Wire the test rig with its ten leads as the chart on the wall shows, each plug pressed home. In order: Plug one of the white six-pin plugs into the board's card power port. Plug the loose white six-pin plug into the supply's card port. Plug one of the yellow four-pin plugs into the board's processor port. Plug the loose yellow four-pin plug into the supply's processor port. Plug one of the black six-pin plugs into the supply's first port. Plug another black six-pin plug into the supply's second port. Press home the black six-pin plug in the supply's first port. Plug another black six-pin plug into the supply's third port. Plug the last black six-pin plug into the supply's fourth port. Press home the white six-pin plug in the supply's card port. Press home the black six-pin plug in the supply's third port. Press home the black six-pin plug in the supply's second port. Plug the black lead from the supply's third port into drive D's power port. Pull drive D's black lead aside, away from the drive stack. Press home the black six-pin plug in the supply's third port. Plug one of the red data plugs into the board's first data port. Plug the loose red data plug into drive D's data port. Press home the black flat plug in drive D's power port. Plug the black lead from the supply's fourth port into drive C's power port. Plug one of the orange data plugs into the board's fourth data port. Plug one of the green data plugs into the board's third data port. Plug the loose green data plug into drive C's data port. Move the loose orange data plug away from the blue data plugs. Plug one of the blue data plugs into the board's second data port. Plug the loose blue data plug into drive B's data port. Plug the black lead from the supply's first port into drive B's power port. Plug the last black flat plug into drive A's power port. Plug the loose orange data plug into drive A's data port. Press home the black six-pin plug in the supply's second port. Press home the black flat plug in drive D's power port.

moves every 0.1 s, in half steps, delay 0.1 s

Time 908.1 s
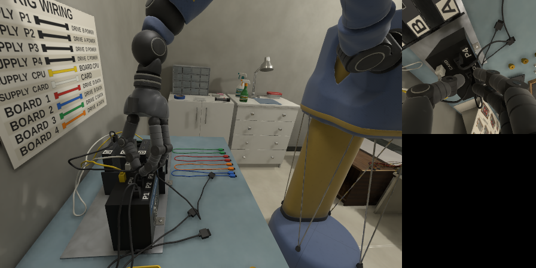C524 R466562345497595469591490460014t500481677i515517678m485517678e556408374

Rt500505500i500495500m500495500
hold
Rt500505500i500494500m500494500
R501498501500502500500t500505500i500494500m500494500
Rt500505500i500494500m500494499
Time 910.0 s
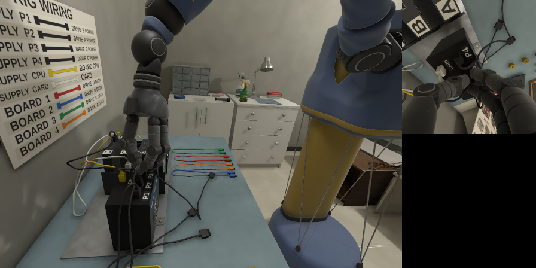C524 R466562345497595469591490459000t500490676i515511678m485506678e556408374

R499500501
R497502500
R499502501
hold
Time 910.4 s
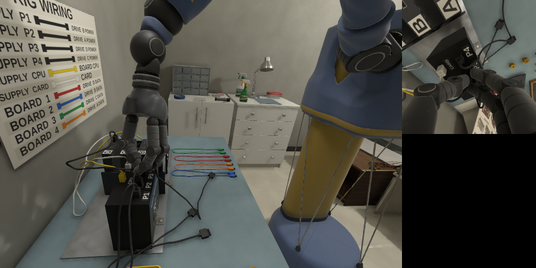C524 R465562345497595470591490459000t500491676i515511678m485506678e556409374

hold
hold
R501504501
R500506500
R499508501
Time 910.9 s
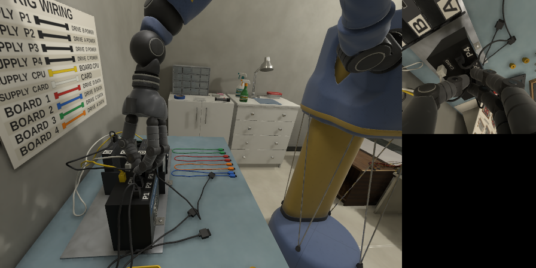C524 R465562345497595470591490459000t500491676i515511678m485506678e556409374

R500508503
hold
R501508501
hold
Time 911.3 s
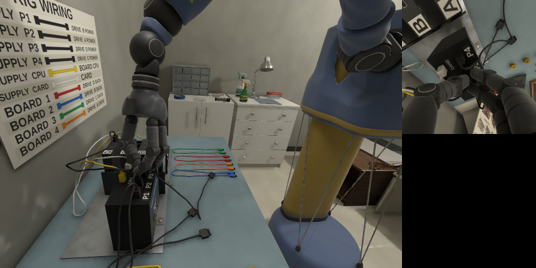C524 R465562345497595470591490459000t500491676i515511678m485506678e555410374

hold
R501508501
R501510501
R501512501
R501512501
R501512501
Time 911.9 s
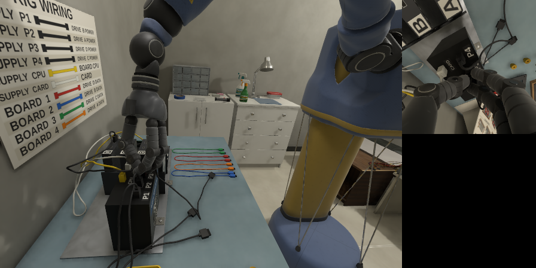C524 R465563345497595470591490459000t500491675i515513678m485506678e555410374

hold
Rt500503499i500492498m500497499
hold
Rt500505499i500491497m500496498
R504504501
R504500501t500506498i500489496m500495498
R504500501
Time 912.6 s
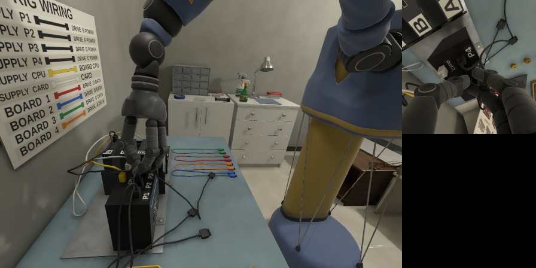C524 R465563345497595470591490459000t500492675i515514679m485506677e555410374

R504498501t500507497i500488496m500494498
Rt500508496i500488495m500493497
hold
Rt500510496i500487495m500493497
hold
Rt500511495i500486494m500492496
Rt500505497i500490496m500497498
Rt500496500i500498498m500506500
Rt500489501i500504499m500513501
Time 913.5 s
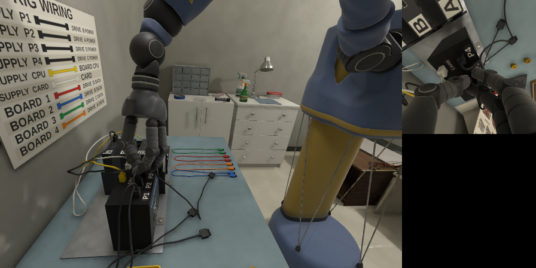C524 R465563345497595470591490459000t500492675i515514679m485505677e555409374

R501498501t500488502i500505499m500514502
Rt500489502i500505500m500511502
Rt500493501i500502500m500510502
Rm500510502
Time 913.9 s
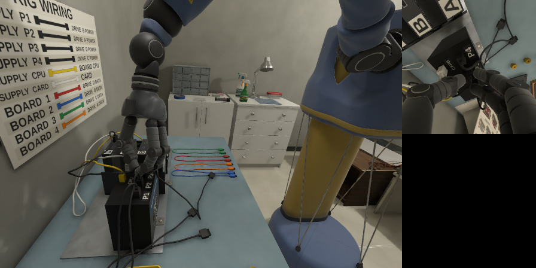C524 R465563345497595469591490459012t500481676i515518678m485513676e555410374

Rt500498501m500510503
Rm500510503
Rt500500501m500510504
R504494501t500501500m500511504
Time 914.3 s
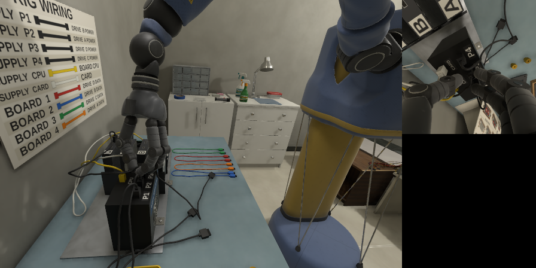C524 R465563345497595469591490459017t500477677i515518678m485515676e555409374

R504490501
R504484501t500501500m500510504
R503480500t500502499
R504472501m500504501
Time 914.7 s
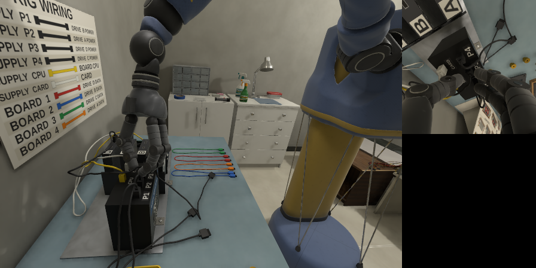C524 R465562345497595469591490459019t500478677i515518678m485522679e556409374

R501468504m500497499
R501476504m500493498
Rm500493498
hold
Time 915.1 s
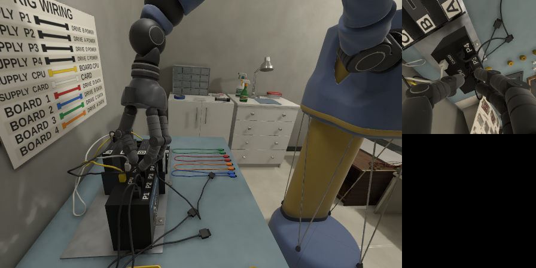C524 R465556345497595469591490459018t500480676i515518678m485523680e558406375

hold
hold
hold
R511462509e501486513
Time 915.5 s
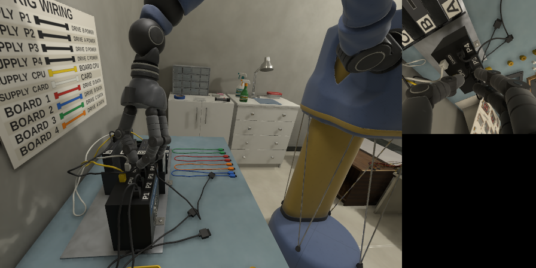C524 R465557345497595470591490459016t500480676i515518678m485519678e558406375

R521428519
R539416534
R549430542
R534458529
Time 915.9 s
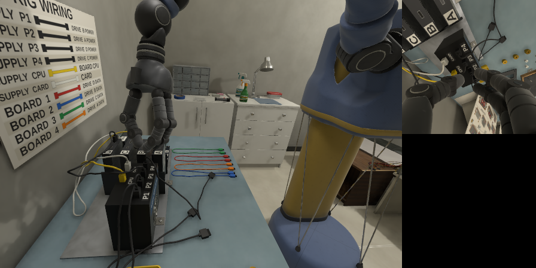C524 R469545349497595469591490459016t500480676i515518678m485519678e564396377

hold
hold
hold
hold
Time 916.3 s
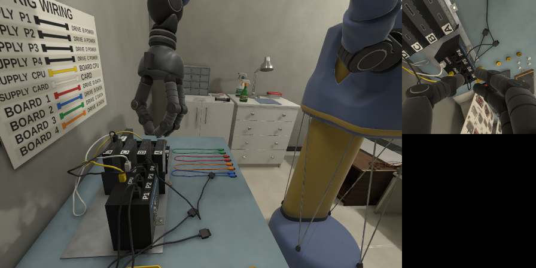C524 R473540352497595469591490459016t500480676i515518678m485519678e568393378

hold
R507492504
R506492503
hold
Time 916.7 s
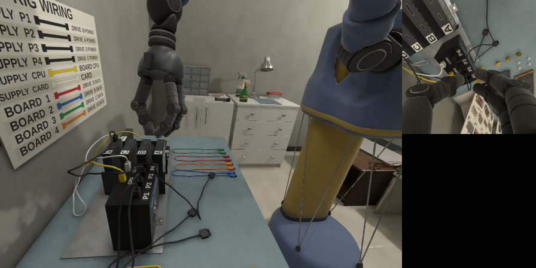C524 R474540352497595469591490459016t500480676i515518678m485519678e568392378

hold
hold
hold
Rt500498501i500502501m500502501
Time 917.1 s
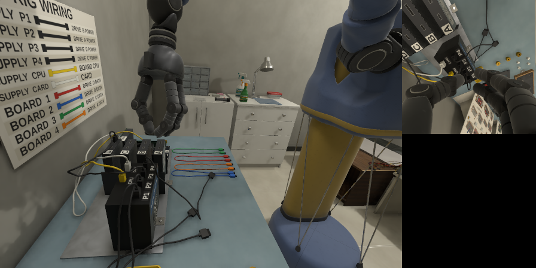C524 R474540352497595469591490459016t500480676i515518678m485519678e569392378

Rt500482506i500518505m500518505
Rt500457507i500540506m500544506
Rt500439501i500559501m500554502
Rt500448494i500549496m500551494
Rt500471493i500533493m500532493
